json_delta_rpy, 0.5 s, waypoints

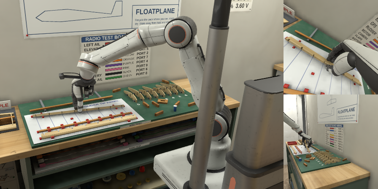R 597 367 39, -2 4 -100, 99 -12 -2, 17, tips 22 47 176, 33 84 177, 9 88 179, -14 61 79, -31 59 72. Camera -654 720 669, 80 -45 -40, -47 -88 4

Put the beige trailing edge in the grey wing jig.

{"arm": {"position": {"x": 0.1, "y": -0.1, "z": 0.1}, "grip": 0.16, "thumb": {"thumb_x": 0.0, "thumb_y": -2.8, "thumb_z": 0.1}, "index": {"index_x": 0.0, "index_y": 3.1, "index_z": 0.0}, "middle": {"middle_x": 0.0, "middle_y": 3.2, "middle_z": 0.2}, "ring": {"ring_x": -0.2, "ring_y": 0.4, "ring_z": -0.3}, "little": {"little_x": 0.9, "little_y": -0.5, "little_z": -0.2}}}
